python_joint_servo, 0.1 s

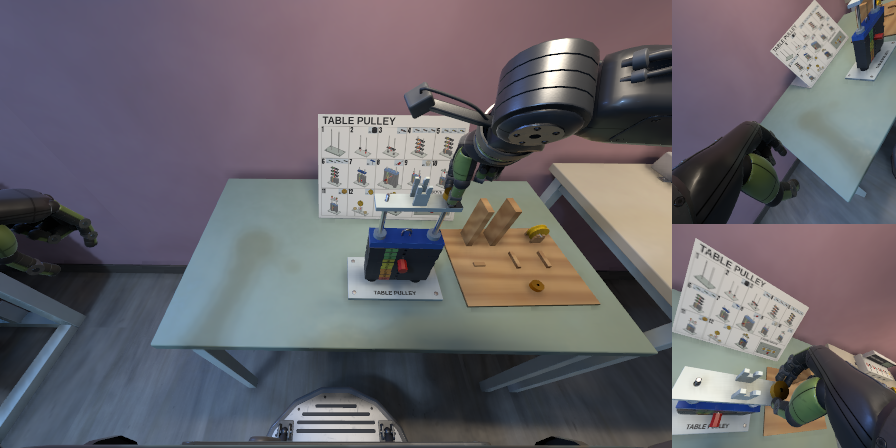R joints 130 49 -109 127 81 -89 97, 422 -200 300, -1 1 -100, 92 -39 -1, 20, tips 15 29 124, 24 64 124, 7 64 125, -10 40 62, -21 40 56. L joints 59 117 -49 126 117 -55 -14, 311 396 277, 0 -1 -100, -90 43 -1, 23, tips 15 -20 125, 15 -74 125, 6 -43 74, -10 -40 66, -21 -39 60. Torso joints 339. Base. Head 0 49. Camera 98 1 585, 66 0 -75, 0 -100 0
right.servo_j([2.266, 0.861, -1.910, 2.216, 1.411, -1.547, 1.693])
right.gripper.move(0.020)
right.move_thumb(0.015, 0.029, 0.124)
right.move_index(0.024, 0.064, 0.124)
right.move_middle(0.007, 0.064, 0.125)
right.move_ring(-0.010, 0.040, 0.062)
right.move_little(-0.021, 0.040, 0.056)
left.servo_j([1.025, 2.047, -0.859, 2.198, 2.046, -0.964, -0.240])
left.gripper.move(0.023)
left.move_thumb(0.015, -0.020, 0.125)
left.move_index(0.015, -0.074, 0.125)
left.move_middle(0.006, -0.043, 0.074)
left.move_ring(-0.010, -0.040, 0.066)
left.move_little(-0.021, -0.039, 0.060)
torso.move(0.339)
base.move(0.000, 0.000, 0.000)
head.move(0.001, 0.848)

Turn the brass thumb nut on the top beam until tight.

right.servo_j([2.258, 0.702, -1.927, 2.119, 1.513, -1.738, 2.072])
right.gripper.move(0.006)
right.move_thumb(0.015, 0.035, 0.123)
right.move_index(0.023, 0.062, 0.124)
right.move_middle(0.006, 0.061, 0.124)
right.move_ring(-0.010, 0.040, 0.061)
right.move_little(-0.021, 0.039, 0.055)
left.servo_j([1.025, 2.047, -0.858, 2.198, 2.046, -0.965, -0.241])
left.move_ring(-0.010, -0.040, 0.065)
